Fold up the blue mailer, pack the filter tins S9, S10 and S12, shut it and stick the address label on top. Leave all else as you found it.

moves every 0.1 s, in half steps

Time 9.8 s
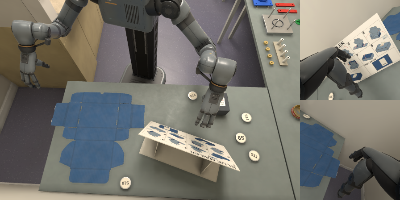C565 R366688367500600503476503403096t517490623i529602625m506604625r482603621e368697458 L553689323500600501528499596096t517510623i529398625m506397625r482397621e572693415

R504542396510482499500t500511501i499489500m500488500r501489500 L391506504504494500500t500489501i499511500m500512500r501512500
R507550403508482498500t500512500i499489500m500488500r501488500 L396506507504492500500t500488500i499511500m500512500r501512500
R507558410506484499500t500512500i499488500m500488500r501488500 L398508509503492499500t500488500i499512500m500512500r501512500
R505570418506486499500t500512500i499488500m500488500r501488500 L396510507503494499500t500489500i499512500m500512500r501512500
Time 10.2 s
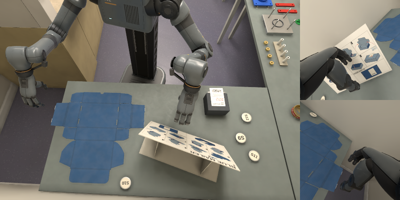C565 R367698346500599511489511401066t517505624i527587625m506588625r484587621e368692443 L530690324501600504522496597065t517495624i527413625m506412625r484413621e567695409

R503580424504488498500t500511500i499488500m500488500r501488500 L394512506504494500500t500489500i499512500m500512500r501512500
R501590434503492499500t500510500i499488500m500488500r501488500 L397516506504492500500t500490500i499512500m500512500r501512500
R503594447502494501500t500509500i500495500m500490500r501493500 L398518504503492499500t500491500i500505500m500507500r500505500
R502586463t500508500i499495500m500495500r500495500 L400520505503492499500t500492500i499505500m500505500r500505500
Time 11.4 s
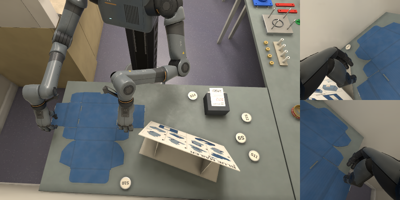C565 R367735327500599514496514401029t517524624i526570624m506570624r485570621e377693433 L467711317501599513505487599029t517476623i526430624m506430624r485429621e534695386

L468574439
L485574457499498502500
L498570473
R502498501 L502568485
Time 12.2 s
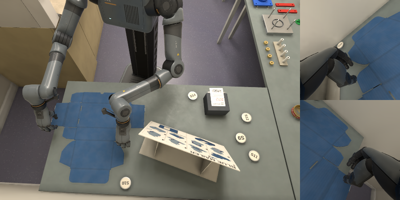C565 R367735327500599514496514401030t517524624i526570624m506570624r485570621e377693433 L463736306500599514503486599030t517477623i526430624m506430625r485429621e528697386

hold
hold
hold
R498526499 L499526497
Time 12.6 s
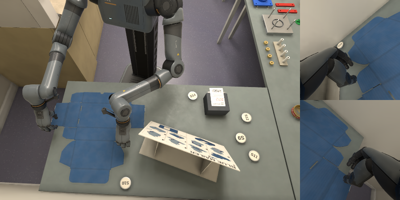C565 R367736327500599514496514401030t517524624i526570624m506570624r485570621e377693433 L463736306500599513503487599030t517477623i526430624m506430625r485429621e528697386

R497550498 L498550496e496502502
R498554499 L497556498501500498500
R500542500498498499500 L498546499
R499534502 L500536500
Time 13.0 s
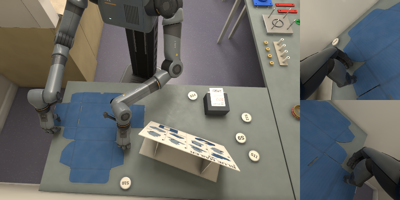C565 R367745327500599514497514401030t517524624i526570624m506570624r485570621e379694432 L462746306501599514503486599030t517477623i526430624m506430625r485429621e527698387

R499526502 L502526501
R502514501 L502514501
hold
hold
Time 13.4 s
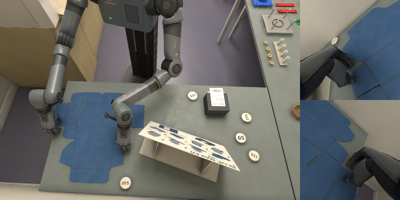C565 R367748326500599512497512401029t517524624i526569624m506570624r485570621e380695432 L462749305501599513503487599030t517477623i526431624m506430625r485429621e526698388

R501508513i500502501 L500506512
R502504523 L501504522i500499501
R501504532i500501501 L502504530
R499506535 L504504535
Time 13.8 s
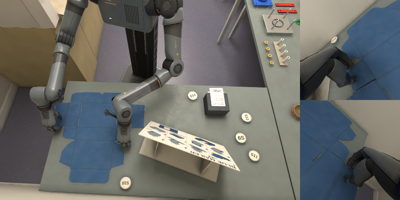C565 R367747331501599512497512401031t517524624i526572625m506570624r485570621e379697437 L462749310500599513503487599031t517477623i526429625m506430625r485429621e528700390

R499506542 L504506543
R501506548 L503506547
R501506555i500498500 L502506553i500502500
R500506559 L503506559
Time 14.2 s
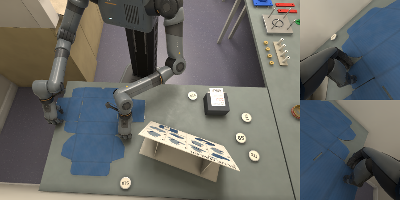C565 R368747339500599512497512401031t517524624i526571625m506570624r485570621e377700446 L463749319500599513503487599031t517477623i526429625m506430625r485429621e532703395

R502506560 L504506562e527514529
R502506560i500498500 L504506562
R502506560 L505506560i500502499
R500506559 L503506559503502499500
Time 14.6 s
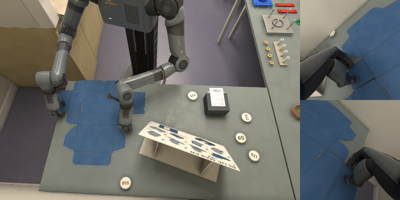C565 R368747354500599512497512401030t517524624i526570625m506570624r485570621e376703459 L463749333500599513503487599030t517477623i526431625m506430625r485429621e538706402

R501506550 L502506549
R501500536t500498500i500501500m500502501r500502500 L501500536503500499500t500503500i500497500m500497500r500497500
R499480513t500492500i501508500m500508501r499508500 L501478513t500508500i501490500m500490500r499492500
R502458494503498499500t500487500i502516499m500513500r499512500 L499454497500500500500t500512500i501485500m500485499r499488500
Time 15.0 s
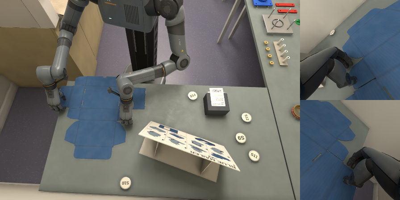C565 R368745359500599513497513401039t517519624i526575625m506575625r485575621e375704466 L464746338501599513503487599041t517482624i526425624m506424625r485424621e540708406

R519458486497476498500t500483500i502518500m500516500r499513500 L501440524490502501500i501490500m500490500r499491500
R537472490493454496500t500482500i502517500m500517500r499516500 L503438563478504501500m500496500
R547482497490444496500t500485500i501513500m500515500r499515500 L508452592469504500500e548506547
R555490499490442496500r499511500 L507468609464504501500m500501500e554502558
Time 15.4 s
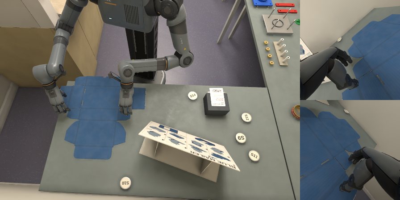C565 R377739357499600508531508405080t517499624i528596625m506595625r483594622e371701464 L465734352501600495506505600055t517489623i527417624m506417625r484417621e546709411

R559494497492440495500 L502482613457502504500e552500564
R563494495492442495500 L493492609455502504500e538500560
R570498497492446495500 L462500594455502504500e497512538
R579498498492450495500 L427506577455502504500e453524518
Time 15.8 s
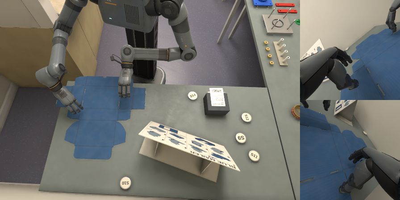C565 R392738356500600501568501427085t517496624i528597625m506598625r483597622e370699460 L459732372498592461506539592056t517489623i527417624m506417625r484417621e552710423

R579500498495466497500 L411510566458502502500e426528508
R575504498497484498500 L409510565463502503500e417526507
R568510501498494499500 L426510576467500503500e425520517
R563514505 L445510586472500503500e436516526
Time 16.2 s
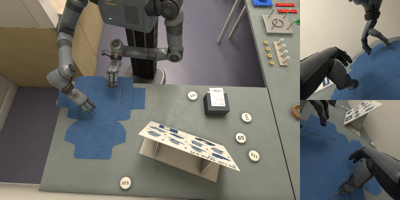C565 R408740356501600499577499436085t517496624i528597625m506598625r483597621e373701457 L441733387497578437505563577056t517489623i527417624m506417625r484417621e535715425

R560518507 L461512591476498504500e447512535
R561522505 L470518592480496502500e455510557
R559522504 L478526590486498500500e465506575
R553520505 L485536583490498501500e476500582
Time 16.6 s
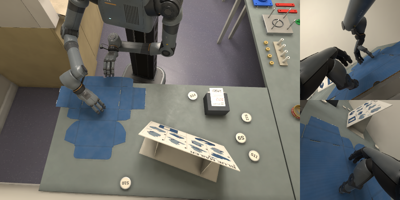C565 R421744357501600499577499436085t517496624i528597625m506598625r483597621e378705457 L435738407497568426503574568056t517489623i527417624m506417625r484417621e525717437

R533512504 L493552560e485498561
L499568532
R500502500 L500566500
L499554478
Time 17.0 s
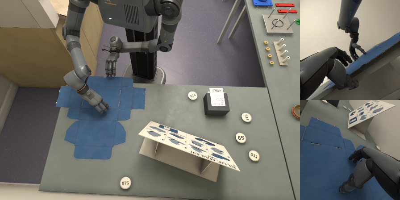C565 R423745358501600499577498436085t517496624i528597625m506598625r483597621e380706457 L435751412498567425502575566056t517489623i527417624m506417625r484417621e522717446

L500530481
L502510494
hold
hold
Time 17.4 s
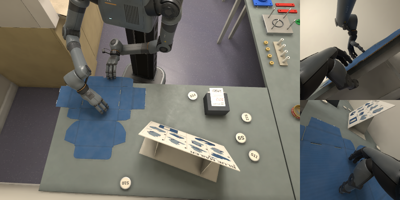C565 R423745358501600499577498436085t517496624i528597625m506598625r483597621e380706457 L435753410498567426502574567056t517489623i527417624m506417625r484417621e521717445

R498512499 L497498479
R497524498 L496496457
R497530498502500501500 L496492455
R498528499 L497486463
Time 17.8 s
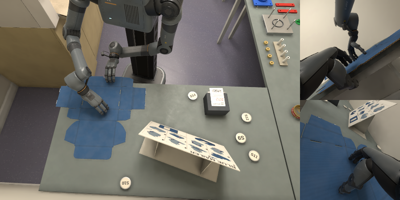C565 R423748357501600498577498436085t517495624i528597625m506596624r483597621e380706457 L434752403498567426503574567056t517489623i527417624m506417625r484417621e521717442

R497530501 L499480476
R494530501 L498472485502500501500
R494530501504502500500m500503501 L496466491503500499500
L498462492503500499500t500498500i500501500r500502500
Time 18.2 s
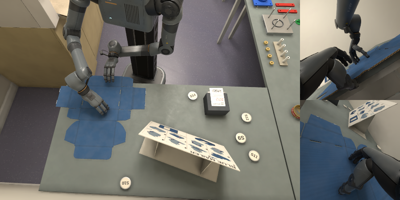C565 R424748357501600498577498436086t517494623i528597625m506595623r483597621e381706457 L434746400498568427503574568057t517491623i527417624m506417625r484417621e523717440

Rt500503500m500504502 L498454485504500500500m500501500r500501500
L497450475507500500500t500499500i500503500m500503500r500503500
R493530503t500504501m500505502 L495454464510500499500t500494500m500501500r500505500
L497464453513500499500t501486500i500506500m500502500
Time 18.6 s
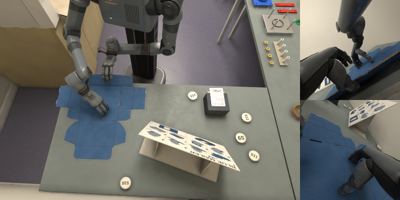C565 R423748357500600498577499436086t516495623i528597625m506596624r483597621e381706456 L434736395497572431503569572058t516494623i527420624m506419625r485422621e525717439

Rt500505501m500505501 L496476443517500499500t501475498i499509499m500504499
Rm500505501 L496488436522500499500t502473497i499510499m500505499e497500482
Rm500505501 L495500433527502498500t502474496i499508499m500505499e496500483
L495512433534502498500t502483497i500504500m500502500e492498490
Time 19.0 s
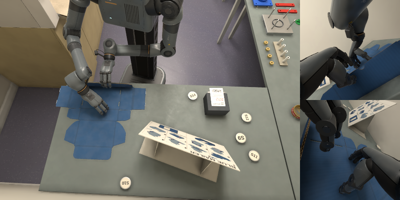C565 R423748357501600498576498435085t517496623i528597625m506597624r483597621e381706457 L433734383498584445504555584029t517474622i526431623m506424624r485423621e525717436

L495522440540504497500t501487497i500506499m500507499r500502500e489500495
L495528447544504497500t500496500i500503500m500506500r501507500e482500498
L496516465549500498500t500499500i500501500r500505500e469500497
Rt500503501 L495500485552498497500t500498500i500501500m500503500r500505500e462498485
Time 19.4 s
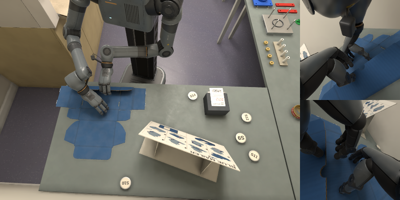C565 R423748357501600498576498435085t517496623i528597625m506597624r483597621e381706457 L433738377498597477506523597022t517471622i525434623m506430623r485429621e521717435

L495498508548500495500t501495499i500503500m500503500e462498493
L494502525541504495500t500499501i500500501m500502501r501507500e468496510
Rm500505502 L494510539533506497500i500500501r501507500e480498520
L495514542524508496500m500501500r501506500e496500510
